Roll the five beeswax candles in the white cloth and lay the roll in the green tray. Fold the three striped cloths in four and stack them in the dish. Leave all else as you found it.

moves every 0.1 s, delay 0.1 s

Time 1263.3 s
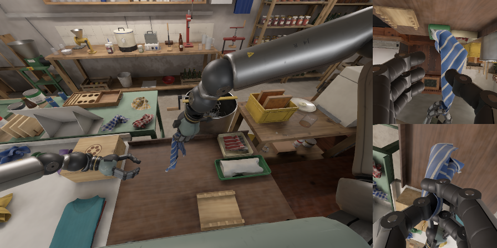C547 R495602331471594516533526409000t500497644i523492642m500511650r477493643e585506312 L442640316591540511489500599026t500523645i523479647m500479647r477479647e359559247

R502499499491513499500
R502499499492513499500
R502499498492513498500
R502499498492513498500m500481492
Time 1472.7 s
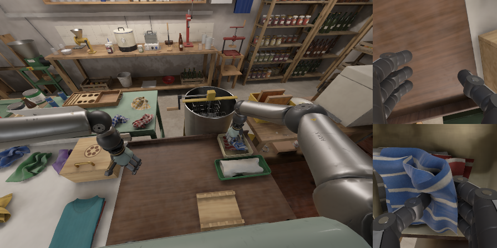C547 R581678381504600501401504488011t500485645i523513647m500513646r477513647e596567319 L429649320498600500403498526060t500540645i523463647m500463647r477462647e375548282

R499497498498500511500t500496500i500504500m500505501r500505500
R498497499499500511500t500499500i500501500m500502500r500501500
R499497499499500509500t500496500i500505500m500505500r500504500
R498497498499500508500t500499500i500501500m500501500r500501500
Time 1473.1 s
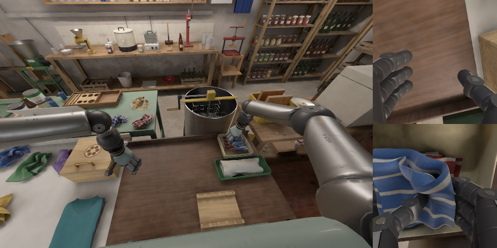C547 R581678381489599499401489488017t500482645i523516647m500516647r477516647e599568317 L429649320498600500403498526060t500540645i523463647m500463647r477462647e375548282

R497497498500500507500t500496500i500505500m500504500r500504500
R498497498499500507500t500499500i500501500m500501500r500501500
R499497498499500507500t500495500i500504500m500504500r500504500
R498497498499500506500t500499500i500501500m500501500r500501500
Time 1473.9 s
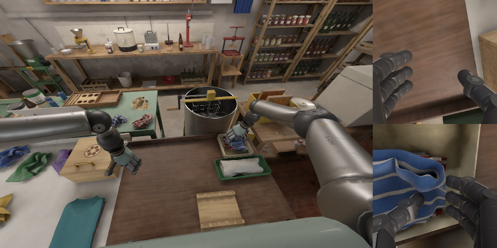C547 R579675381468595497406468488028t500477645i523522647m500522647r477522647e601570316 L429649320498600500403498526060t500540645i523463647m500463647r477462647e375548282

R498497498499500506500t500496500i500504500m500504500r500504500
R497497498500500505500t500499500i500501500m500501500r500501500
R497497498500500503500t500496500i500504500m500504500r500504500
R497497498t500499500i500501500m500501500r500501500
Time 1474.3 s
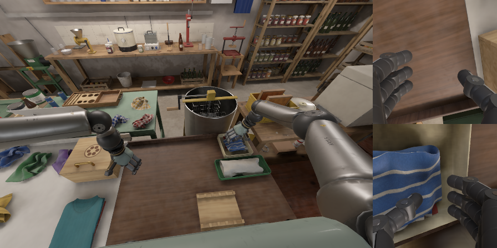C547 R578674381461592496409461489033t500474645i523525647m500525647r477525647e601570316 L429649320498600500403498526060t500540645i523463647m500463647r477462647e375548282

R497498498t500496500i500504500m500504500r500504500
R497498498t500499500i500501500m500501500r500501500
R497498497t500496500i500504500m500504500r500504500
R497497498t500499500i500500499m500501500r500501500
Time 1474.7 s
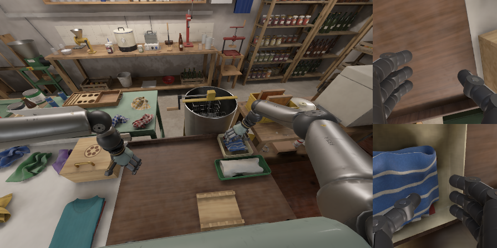C547 R576674381461592496409461489039t500472645i523527647m500527647r477527647e601570316 L429649320498600500403498526060t500540645i523463647m500463647r477462647e375548282

R497497498t500496500i500503500m500504500r500504500
R496498498t500493500i500506500m500506500r500506500
Rt500490500i500510501m500509500r500509500
Rt500488500i500512500m500511500r500511500
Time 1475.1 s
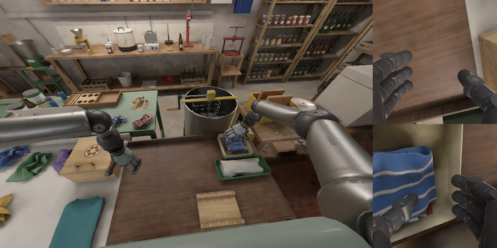C547 R575673381461592496409461489050t500466645i523533647m500533647r477533647e602570316 L429649320498600500403498526060t500540645i523463647m500463647r477462647e375548282

Rt500487500i500512500m500512500r500512500
Rt500487500i500512500m500512500r500512500
Rt500488500i500511500m500511500r500511500
hold
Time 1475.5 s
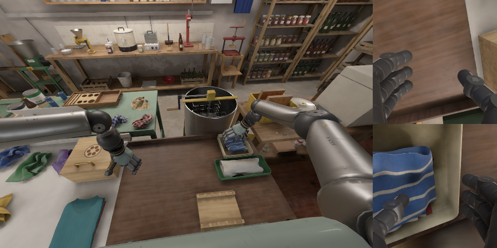C547 R575673381461592496409461489077t500453646i523546647m500546647r477546647e601570316 L429649320498600500403498526060t500540645i523463647m500463647r477462647e375548282

Rt500495499
hold
R499498498
hold
hold
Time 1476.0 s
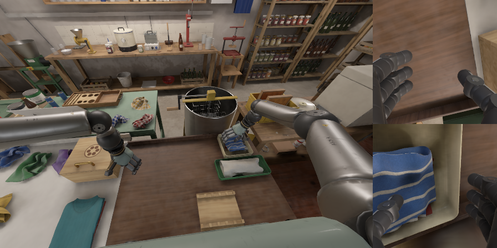C547 R575673381461592496409461489085t500448645i523550647m500550647r477550647e602570315 L429649320498600500403498526060t500540645i523463647m500463647r477462647e375548282

hold
R499497498t500501501
R499495498500500499500t500501501
R500492498t500501500
R500490498500501498500
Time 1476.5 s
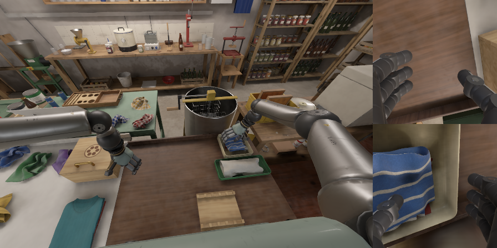C547 R575672380462592495408462488085t500448645i523550647m500550647r477550647e603569315 L429649320498600500403498526060t500540645i523463647m500463647r477462647e375548282

R500489498500501497500
R501488499501500496500
R502487499501500495500
R502486499500500494500
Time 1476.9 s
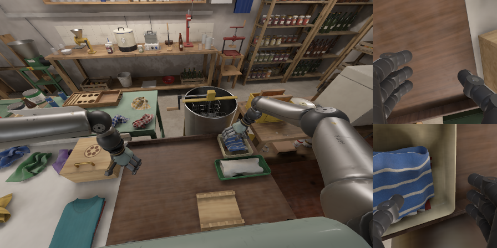C547 R575668380467594496406467489084t500449645i523550647m500550647r477550647e605565314 L429649320498600500403498526060t500540645i523463647m500463647r477462647e375548282

R501487498500500494500
R501488499501500494500
R502488499501500494500
R503487499501500493500
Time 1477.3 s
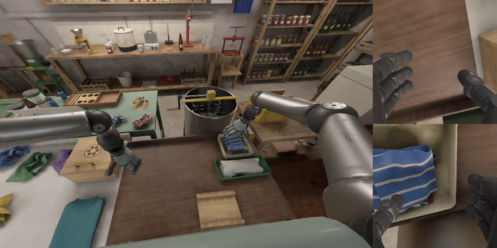C547 R577662381476597497404476489084t500449645i523550647m500550647r477550647e606561314 L429649320498600500403498526060t500540645i523463647m500463647r477462647e375548282

R503489499500500494500
R502490499500500495500
R501492499501500496500
R501495498500500497500
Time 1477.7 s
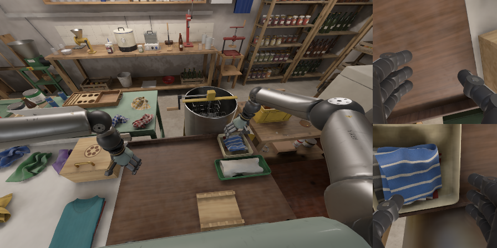C547 R578658381484599498402484488084t500449645i523550647m500550647r477550647e606558315 L429649320498600500403498526060t500540645i523463647m500463647r477462647e375548282

hold
hold
hold
hold
hold
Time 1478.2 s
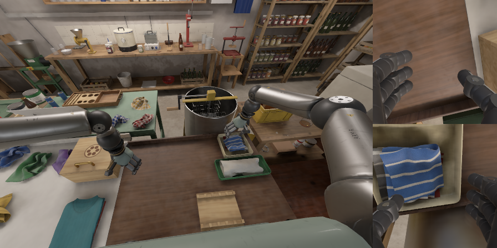C547 R578657381486599498402486489084t500449645i523550647m500550647r477550647e606557315 L429649320498600500403498526060t500540645i523463647m500463647r477462647e375548282

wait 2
R499495497501500499500t500496500i500503500m500503500r500503500
R498490496
R498484494500499498500t500497500
R498481491500499498500
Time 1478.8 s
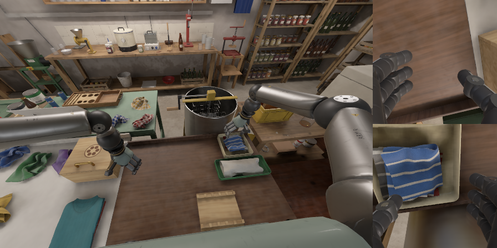C547 R578654379488599499402488488089t500446645i523553647m500553647r477553647e608555314 L429649320498600500403498526060t500540645i523463647m500463647r477462647e375548282

R496477490500498497500
R496475489500498497500t500498500i500501500m500501500r500501500
R495474487501498497500t500495500i500505500m500505500r500505500e507484495
R494477483500498497500e507483495
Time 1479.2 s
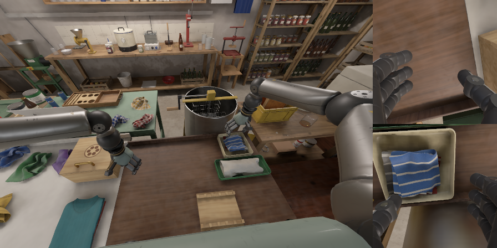C547 R576643375492600500401492485092t500445645i523554647m500554647r477554647e612549311 L429649320498600500403498526060t500540645i523463647m500463647r477462647e375548282

R492481478500498498500e506482494
R491486476500498499500t500497500e507485493
R492491474500498499500e508490492
R491491474500497499500e505490494
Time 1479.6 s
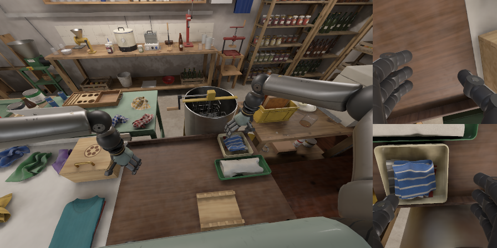C547 R573637365495600500402495482099t500441645i523557647m500557647r477557647e616542307 L429649320498600499403498526060t500540645i523463647m500463647r477462647e375548282

R491492473500497499500e505492494
R490492472500498499500
R490492473500498499500
R491491474500497499500e503492495
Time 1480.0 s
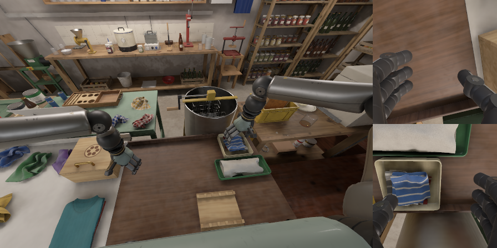C547 R569634354497600500402497478100t500440645i523557647m500557647r477557647e620540303 L429649320498600500403498526060t500540645i523463647m500463647r477462647e375548282

R491491473499497499500e503489495
R491492473499498499500e502491496
R490492473500498499500e501494497
R490492473500498499500
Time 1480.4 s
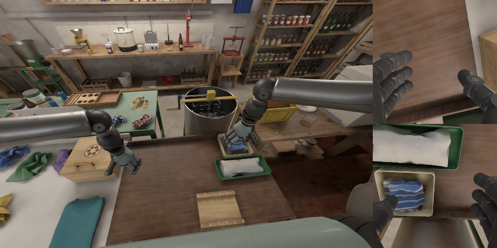C547 R565630342499600500403499474100t500440645i523558647m500557647r477557647e622536300 L429649320498600500403498526060t500540645i523463647m500463647r477462647e375548282

R492492476500498499500
R494493479500498499500
R494495484500498500500
R496496490e498494500
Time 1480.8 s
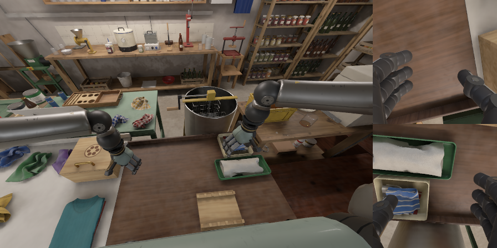C547 R563628334500600501404500471100t500440645i523558647m500557647r477557647e623535299 L429649320498600500403498526060t500540645i523463647m500463647r477462647e375548283

R498498494e497493501
R499499497
hold
hold
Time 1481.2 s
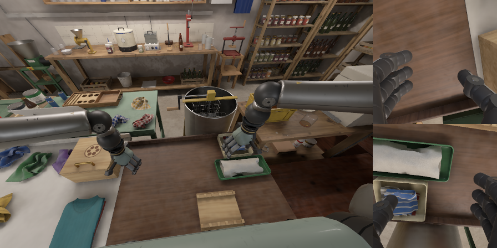C547 R562628332500600501404500471100t500440645i523558647m500557647r477557647e623533299 L429649320498600500403498526060t500540645i523463647m500463647r477462647e375548282

hold
hold
hold
hold
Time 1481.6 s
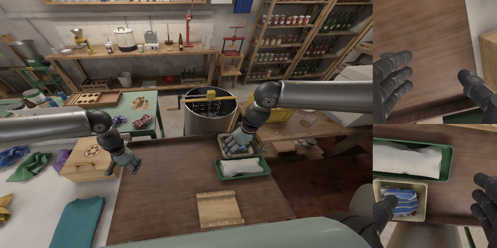C547 R562628333500600500404500471100t500440645i523558647m500557647r477557647e623533299 L429649320498600500403498526060t500540645i523463647m500463647r477462647e375548282

hold
hold
hold
hold
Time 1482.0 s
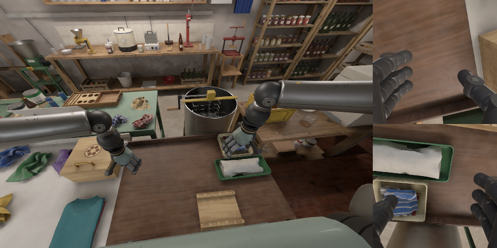C547 R562628333500600500404500471100t500440645i523558647m500557647r477557647e623533299 L429649320498600500403498526060t500540645i523463647m500463647r477462647e375548282

done
